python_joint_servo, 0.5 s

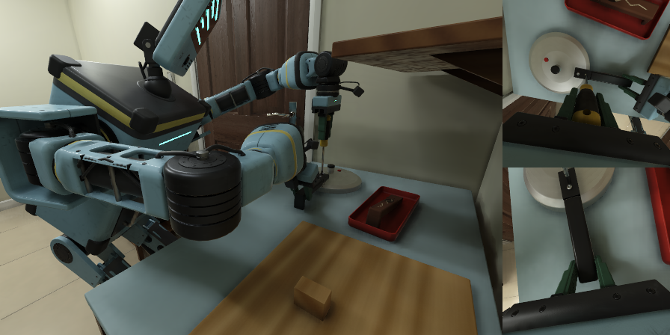R joints 120 17 -88 96 -101 64 17, 538 63 41, 20 42 -88, 90 -44 0, 32. L joints 147 27 -101 73 110 -98 17, 600 185 199, -1 1 -100, -46 -89 -1, 33. Torso joints 307. Base. Camera 529 -571 349, -22 92 -33, 98 22 -3
right.servo_j([2.095, 0.299, -1.543, 1.678, -1.761, 1.113, 0.289])
right.gripper.move(0.032)
left.servo_j([2.574, 0.471, -1.760, 1.268, 1.920, -1.703, 0.304])
left.gripper.move(0.033)
torso.move(0.307)
base.move(0.000, 0.000, 0.000)

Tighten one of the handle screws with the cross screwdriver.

right.servo_j([2.095, 0.299, -1.543, 1.678, -1.761, 1.114, 0.289])
right.gripper.move(0.000)
left.servo_j([2.649, 0.459, -1.890, 1.269, 2.017, -1.630, 1.450])
left.gripper.move(0.000)
